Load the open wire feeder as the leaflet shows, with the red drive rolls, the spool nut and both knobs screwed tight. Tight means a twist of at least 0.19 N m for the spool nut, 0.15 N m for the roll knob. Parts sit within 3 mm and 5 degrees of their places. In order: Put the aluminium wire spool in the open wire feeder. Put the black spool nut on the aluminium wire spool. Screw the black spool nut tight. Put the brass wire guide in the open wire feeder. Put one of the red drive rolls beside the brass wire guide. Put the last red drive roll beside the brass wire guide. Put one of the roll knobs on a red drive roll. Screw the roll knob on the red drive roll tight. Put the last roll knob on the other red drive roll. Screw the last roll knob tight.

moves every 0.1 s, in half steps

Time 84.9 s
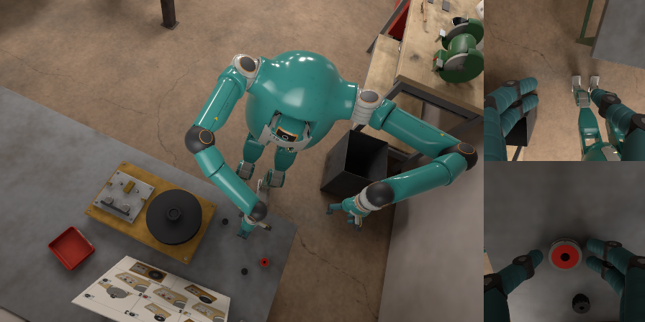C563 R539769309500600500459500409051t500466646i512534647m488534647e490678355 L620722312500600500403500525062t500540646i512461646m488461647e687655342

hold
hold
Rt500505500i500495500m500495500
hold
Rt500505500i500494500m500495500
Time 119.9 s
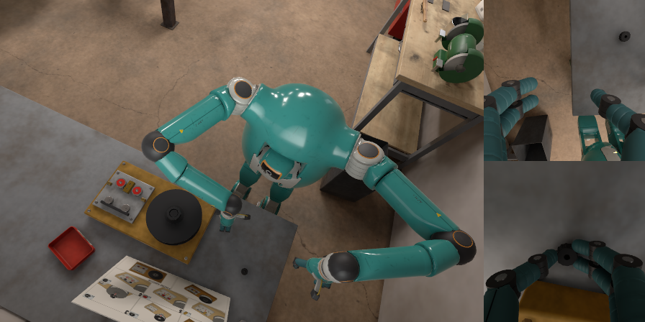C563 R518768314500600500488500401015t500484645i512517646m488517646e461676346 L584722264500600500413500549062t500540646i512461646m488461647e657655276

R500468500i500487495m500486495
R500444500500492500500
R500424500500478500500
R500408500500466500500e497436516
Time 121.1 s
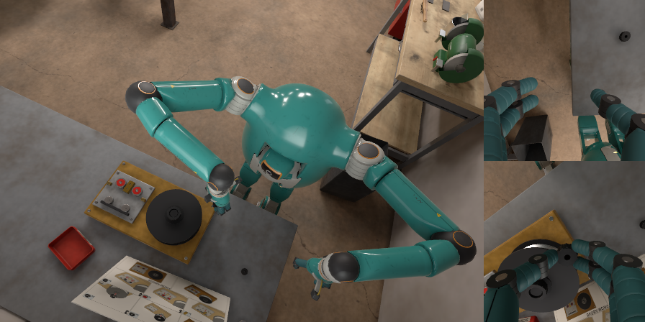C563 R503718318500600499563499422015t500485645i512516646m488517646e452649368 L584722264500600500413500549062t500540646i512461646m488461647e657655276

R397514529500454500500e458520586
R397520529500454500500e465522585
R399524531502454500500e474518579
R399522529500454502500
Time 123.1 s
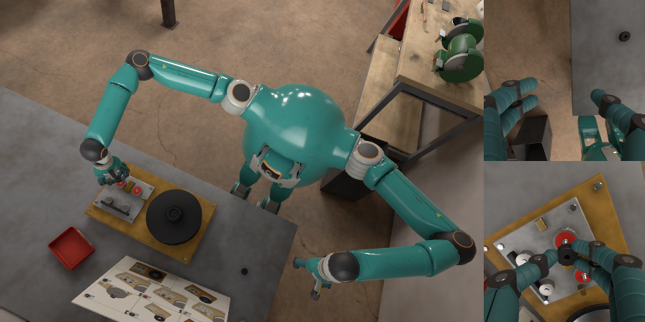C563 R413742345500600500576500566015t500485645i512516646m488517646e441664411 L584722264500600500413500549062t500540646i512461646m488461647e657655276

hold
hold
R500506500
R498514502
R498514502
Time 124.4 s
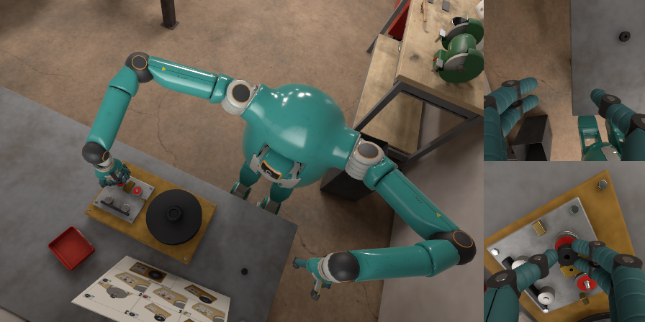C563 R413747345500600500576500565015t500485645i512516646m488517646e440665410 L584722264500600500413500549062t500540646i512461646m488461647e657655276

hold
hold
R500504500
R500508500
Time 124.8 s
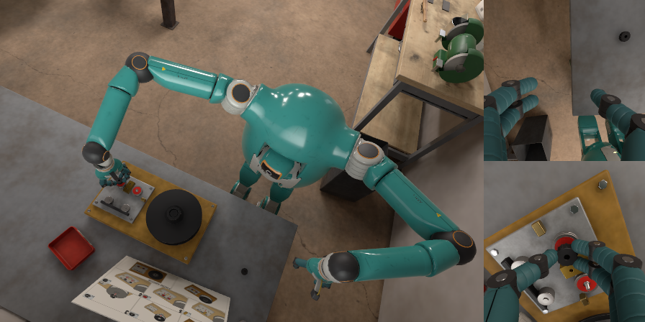C563 R413747345500600500576500565015t500484645i512516646m488517646e440665410 L584722264500600500413500549062t500540646i512461646m488461647e657655276

R500508500
R500504500
R500504500500498500500
hold
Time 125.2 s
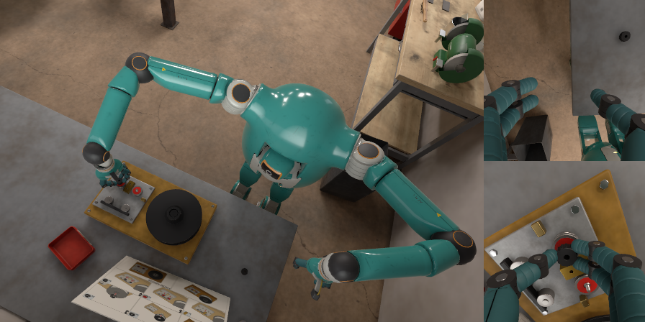C563 R413748345500600500575500566015t500484645i512516646m488517646e440665410 L584722264500600500413500549062t500540646i512461646m488461647e657655276

hold
R500504502500544500500
R500504502500588500500e502492500
R499502504500602500500
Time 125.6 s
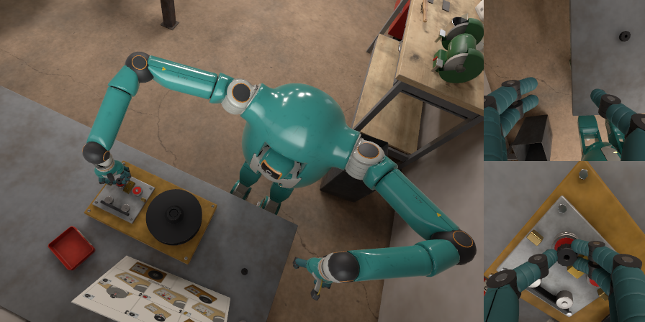C563 R413748346500600500592500539015t500484645i512516646m488517646e440665410 L584722264500600500413500549062t500540646i512461646m488461647e657655276

R500502502502604500500
R500504502502604500500
R500502502500604500500
R500502502500604500500
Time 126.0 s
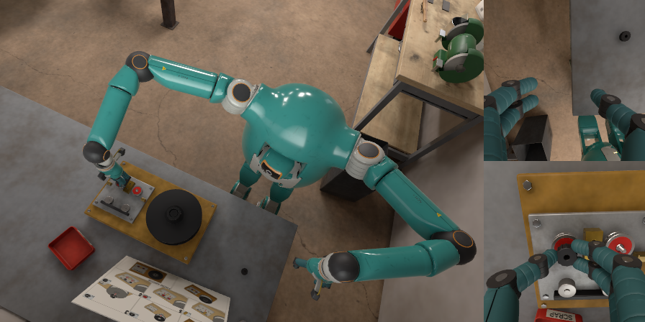C563 R413748346500600500588500453015t500484645i512516646m488517646e441665410 L584722264500600500413500549062t500540646i512461646m488461647e657655276

R502502502502604500500e501492496
R502502502502602500500
R502502502500604500500
R502502502500604500500
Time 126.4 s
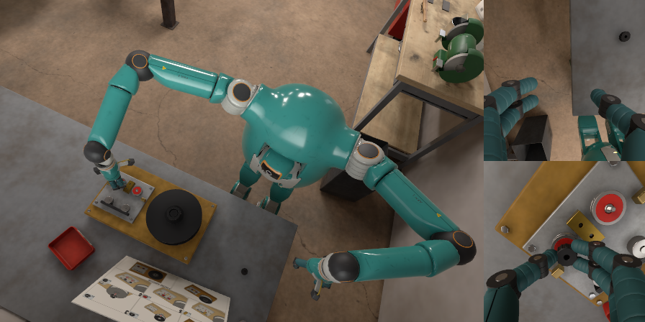C563 R413748346500600499529499404015t500484645i512516646m488517646e441664410 L584722264500600500413500549062t500540646i512461646m488461647e657655276

R502502500502604500500
R502502500502604500500
R502502500502604500500
R500502500502604500500e501494496
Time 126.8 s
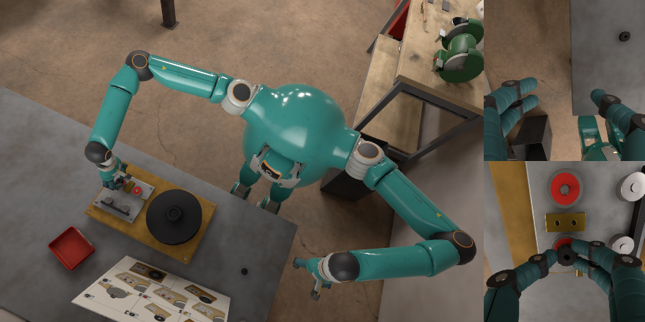C563 R414748346500600500452500412015t500484645i512516646m488517646e441664410 L584722264500600500413500549062t500540646i512461646m488461647e657655276

R500502500500604500500
R500502500500602500500
R500502500502602500500
R500502498502604500500
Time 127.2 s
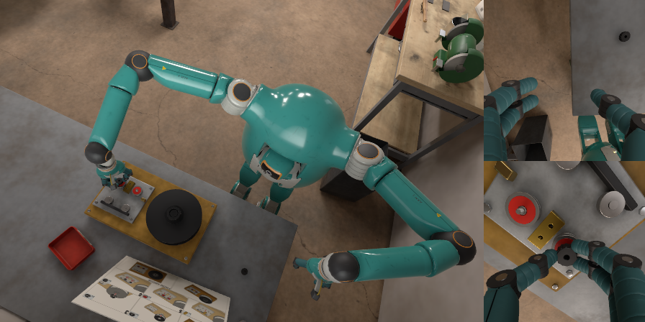C563 R414748346500600500404500472015t500484645i512516646m488516646e441663410 L584722264500600500413500549062t500540646i512461646m488461647e657655276

R500502500500606500500e501494496
R498502500500604500500
R498502500502604500500
R498502500502604500500
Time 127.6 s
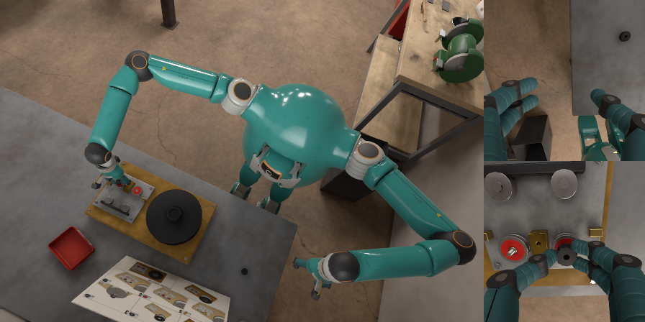C563 R414748345500600500413500549015t500484645i512516646m488516646e441662409 L584722264500600500413500549062t500540646i512461646m488461647e657655276

R498502500500604500500
R498500500500602500500e501494496
R498500500500602500500
R498500500500604500500
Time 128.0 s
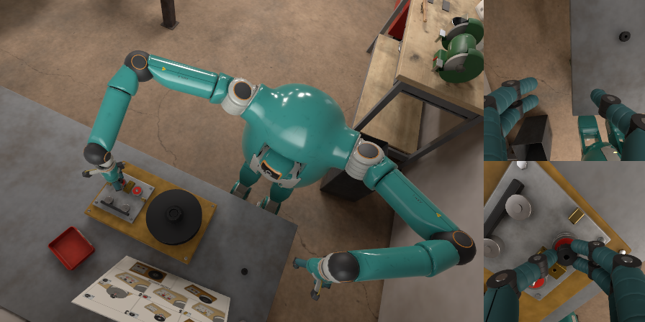C563 R413748345500600500473500596015t500484645i512516646m488516646e441662408 L584722264500600500413500549062t500540646i512461646m488461647e657655276

R498500500500596500500
R498500500500558500500
R500500500500522500500
hold
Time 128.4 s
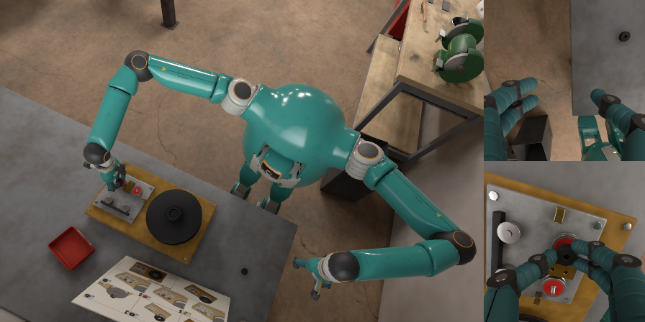C563 R413748345500600500510500600015t500484645i512516646m488516646e441662408 L584722264500600500413500549062t500540646i512461646m488461647e657655276

hold
Rt500518492i500487495m500485494
Rt500506498i500496499m500495499
Rt500499500i500501500m500501500
Rt500498500i500502500m500502500
Rt500497500i500503500m500503500
Rt500496500i500504500m500504500
Rt500494500i500506500m500506500
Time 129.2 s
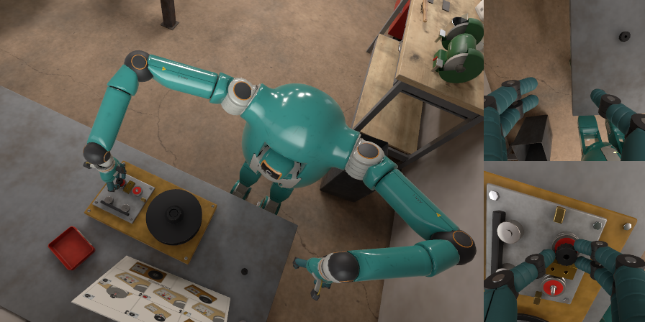C563 R413748345500600500509500600023t500480646i512520646m488520647e441662408 L584722264500600500413500549062t500540646i512461646m488461647e657655276

Ri500504500m500504500
Rm500502500
hold
R500502500500492500500
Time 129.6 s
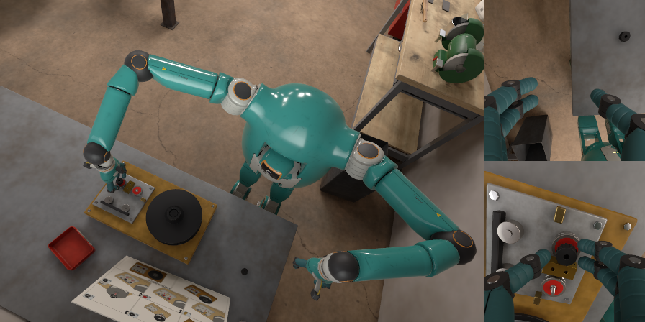C563 R413748345500600500509500600031t500475646i512524646m488524647e441662408 L584722264500600500413500549062t500540646i512461646m488461647e657655276

R500502500500454500500
R500500500500412500500e500500500
R502500502500394500500
R502500500500392500500
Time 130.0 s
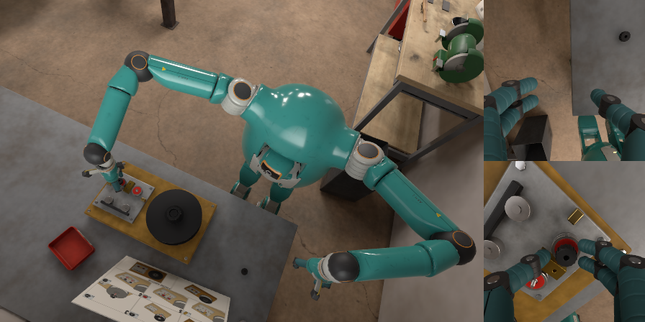C563 R413748345500600500455500589031t500475646i512524646m488524647e441662408 L584722264500600500413500549062t500540646i512461646m488461647e657655276

R502500502500392500500e500498500
R500500500498390500500
R500500500498390500500
R502500502500390500500
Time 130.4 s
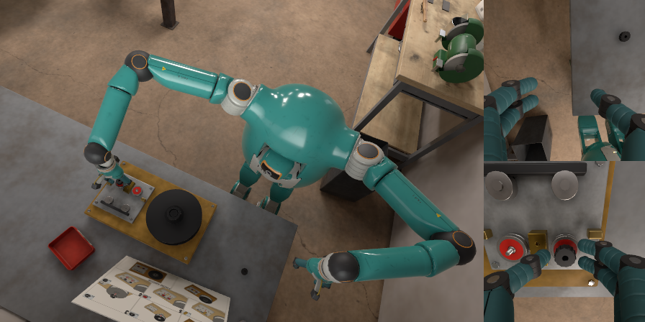C563 R413748345500600500404500527031t500475646i512524646m488524647e441663409 L584722264500600500413500549062t500540646i512461646m488461647e657655276

R500500502500392500500
R500500502500392500500
R500500502500390500500e500500500
R500500502500390498500
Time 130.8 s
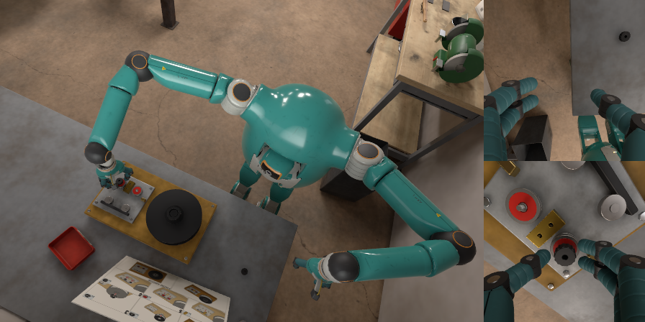C563 R414748346500600500415500447031t500475646i512524646m488524647e441663410 L584722264500600500413500549062t500540646i512461646m488461647e657655276

R498500502500390498500
R498502502500390500500
R498500500498392500500e500498500
R500500500498392500500
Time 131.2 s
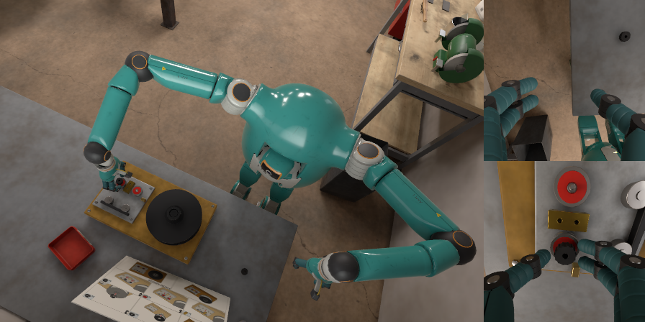C563 R413748346500600500483500401031t500475646i512524646m488524647e441664410 L584722264500600500413500549062t500540646i512461646m488461647e657655276

R498498500500392500500
R498500500500390500500
R498502500500390500500
R498500500500392500500e500498498
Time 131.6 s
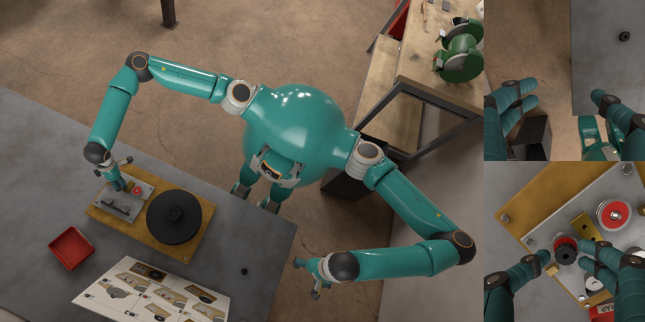C563 R413748346500600500562500421031t500475646i512524646m488524647e441665410 L584722264500600500413500549062t500540646i512461646m488461647e657655276

R498500498500392500500
R500500498498392500500
R500502498500390500500
R500500498500390500500
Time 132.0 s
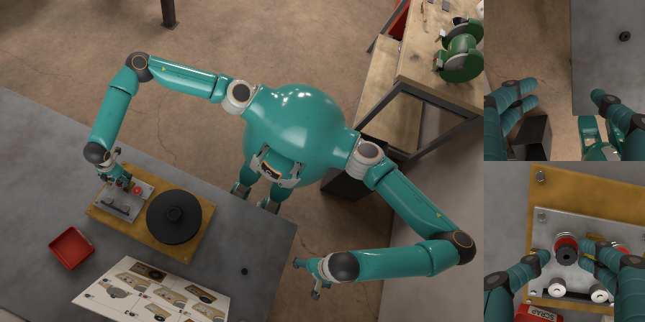C563 R413748346500600500598500482031t500475646i512524646m488524647e440665410 L584722264500600500413500549062t500540646i512461646m488461647e657655276

R500498498500390500500e500500500
R500500500500390500500
R500500498498390500500
R500500498498398498500e500498498
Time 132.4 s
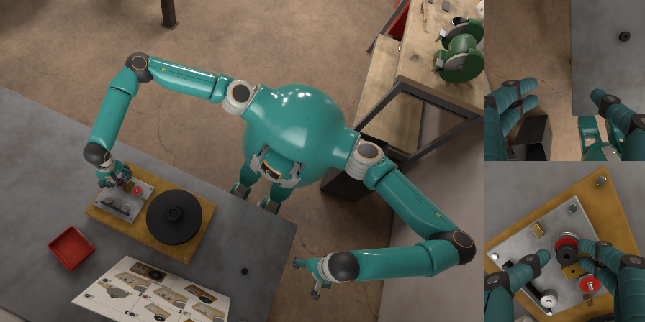C563 R413748345500600500572500569031t500475646i512524646m488524647e440666410 L584722264500600500413500549062t500540646i512461646m488461647e657655276

R500500500500438500500
R500500500500478500500
hold
R500500500
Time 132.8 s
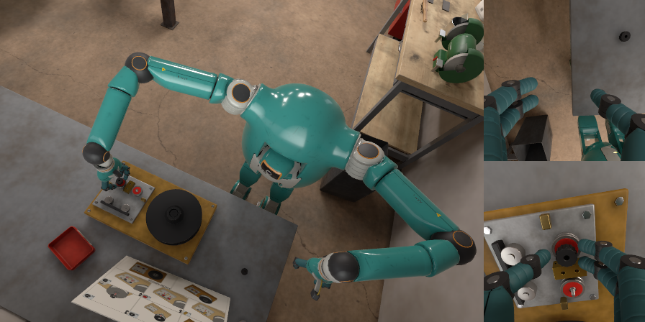C563 R413748345500600500550500586031t500475646i512524646m488524647e440665409 L584722264500600500413500549062t500540646i512461646m488461647e657655276

Rt500505500i500496500m500496500
Ri500495500m500495500
Rt500505500m500495500
Rt500505500i500495500m500495500
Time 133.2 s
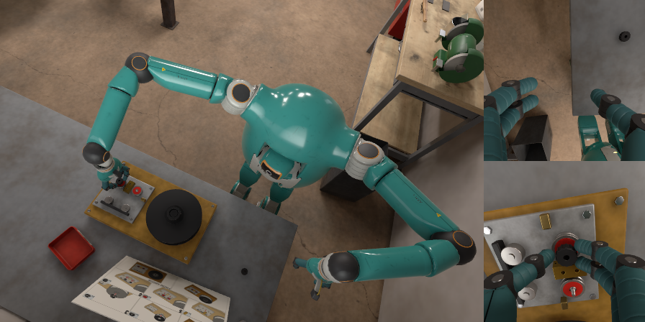C563 R413748345500600500550500586022t500480646i512519646m488520647e440665409 L584722264500600500413500549062t500540646i512461646m488461647e657655276

Rt500505500i500495500m500495500
Rt500505500i500495500m500500499
Rt500505498i500497499m500496499
Rt500514494i500490496m500488496
Rt500517492i500487495m500485495
hold
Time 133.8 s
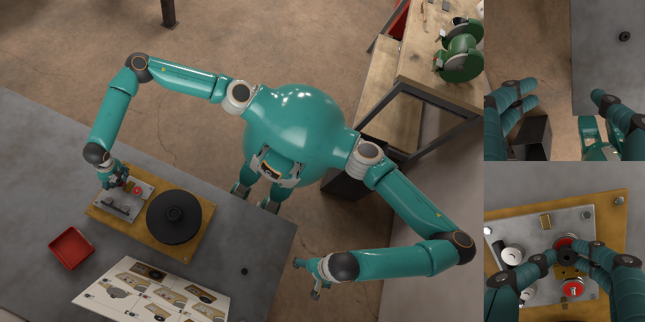C563 R413748345500600500551500586016t500484645i512516646m488518647e440665409 L584722264500600500413500549062t500540646i512461646m488461647e657655276

R500500500500508500500t500517493m500485495
R500498500500546500500
R500498500500588500500
R500500500502606500500
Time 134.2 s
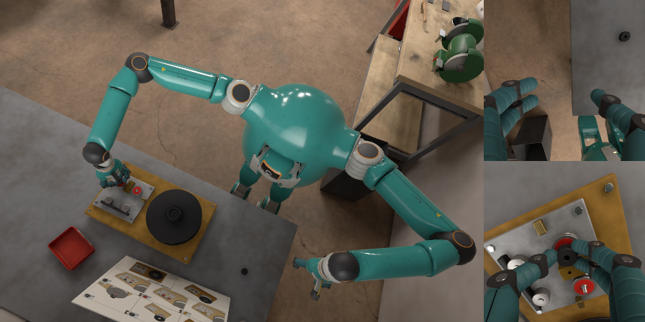C563 R413748345500600500577500564015t500484645i512516646m488518647e440665410 L584722264500600500413500549062t500540646i512461646m488461647e657655276

R500500500502608500500t500518492i500487495m500484494
R500498500500608502500t500520490i500485494m500482493e500494498
R500498500500610502500t500522489i500483493m500481492
R500498498500610500500t500523489i500482493m500480492
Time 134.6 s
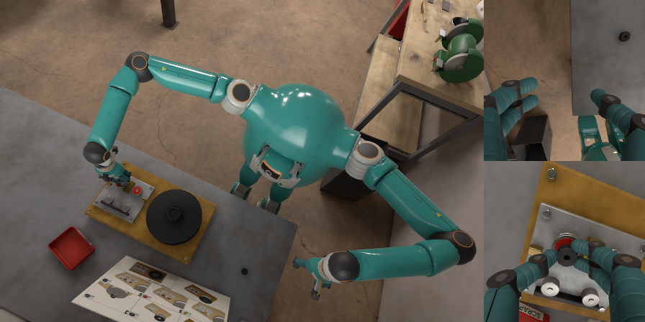C563 R413748346500600500599500486015t500484645i512516646m488517646e441665410 L584721264500600500413500549062t500540646i512461646m488461647e657655276

R500498498500610500500
R500498498500610500500t500523488
R500498498500610500500e501492496
R498498498500610502500
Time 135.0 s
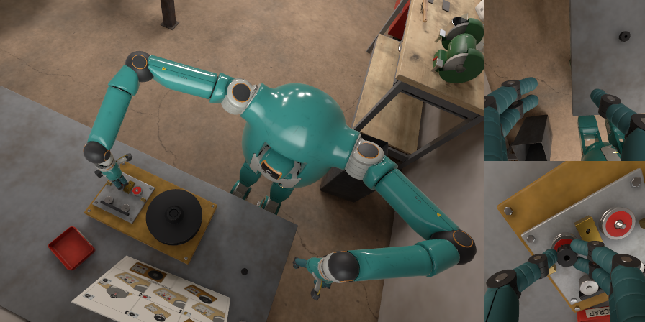C563 R413748346501600500556500417015t500484645i512515646m488517646e441664410 L584722264500600500413500549062t500540646i512461646m488461647e657655276

R499498496502610502500
R498498498500610500500
R496498497500610500500
R496498497500610502500
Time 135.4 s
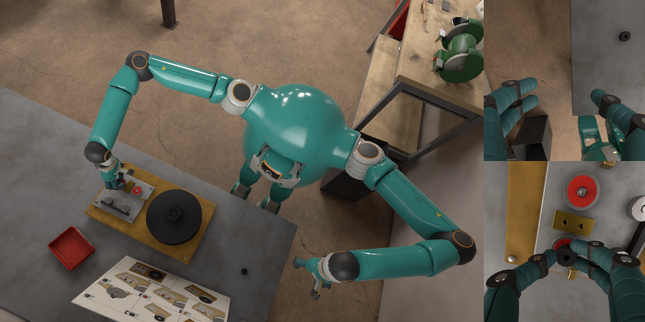C563 R414748346501600500476500403015t500484645i512515646m488517646e441664410 L584722264500600500413500549062t500540646i512461646m488461647e657655276

R496498497502608502500e501494496
R496498497502610500500
R496498497500610500500
R496498499500610502500
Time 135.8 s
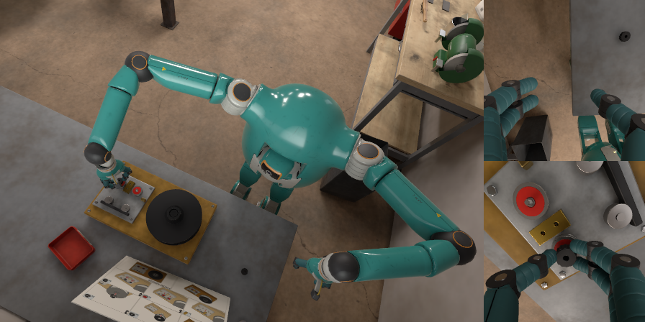C563 R414748346501600500412501452015t500484645i512514646m488517646e441663409 L584722263500600500413500549062t500540646i512461646m488461647e657655276

R496498499500610502500e500496498
R496498499502610500500
R496498499502610500500
R496498499500610500500e501494496
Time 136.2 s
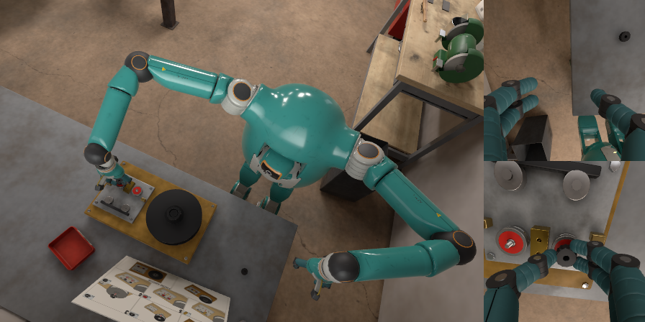C563 R414748345500600500406500533015t500484645i512514646m488517646e441663409 L584722263500600500413500549062t500540646i512461646m488461647e657655276

R498498500500610502500
R498498500502610502500
R498498502502610500500
R498498502500610500500
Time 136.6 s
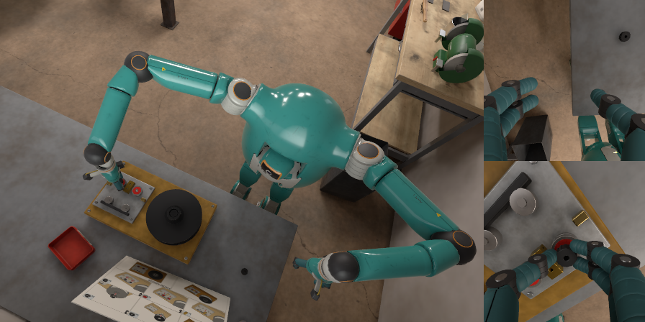C563 R413748345500600500461500592015t500484645i512514646m488517646e441662408 L584722264500600500413500549062t500540646i512461646m488461647e657655276

R498498502500602500500e500496498
R498498500500562500500
R500498500500522500500
R500498500500504500500
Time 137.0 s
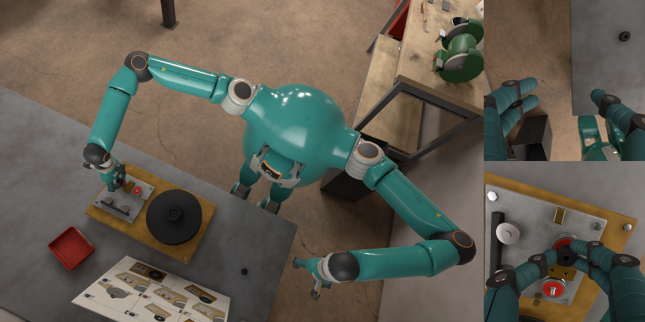C563 R413749345500600500509500600015t500484645i512515646m488517646e441662408 L584722264500600500413500549062t500540646i512461646m488461647e657655276

hold
Rt500518492i500488495m500485495
Rt500506498i500496499m500495499
Rt500499500i500501500m500501500
Rt500498500i500502500m500502500
Rt500497500i500503500m500503500
Rt500497500i500504500m500504500
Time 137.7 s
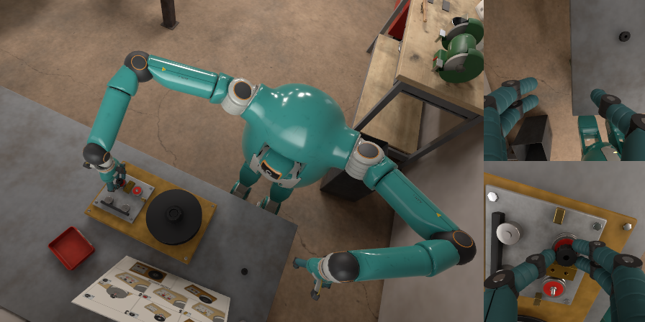C563 R413748345500600500510500600021t500481646i512517647m488520647e441662408 L584722264500600500413500549062t500540646i512461646m488461647e657655276

Rt500494500i500507500m500506500
Rm500504500
Ri500503500m500501500
Ri500501500
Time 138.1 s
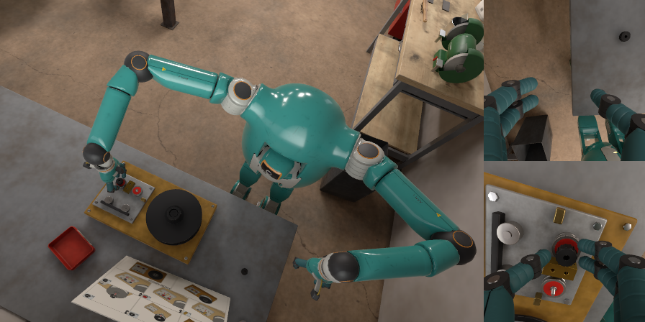C563 R413748345500600500510500600032t500475646i512524647m488524647e441662408 L584722264500600500413500549062t500540646i512461646m488461647e657655276

R500500500500492500500
R502500500500454500500
R502500500500412500500
R502500500498394500500
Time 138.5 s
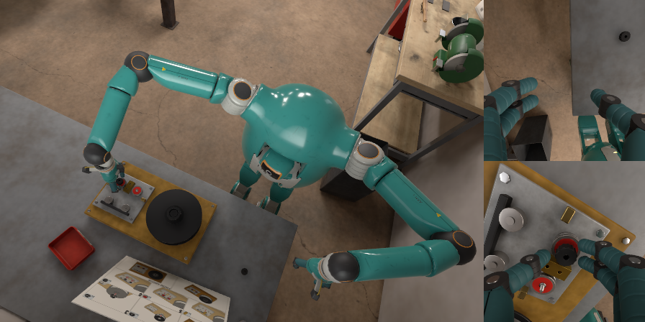C563 R413748345500600500475500597032t500475646i512524647m488524647e441662408 L584722264500600500413500549062t500540646i512461646m488461647e657655276

R502500500498392500500e500500502
R500500500500390500500
R502500500500390500500
R502500502498392500500
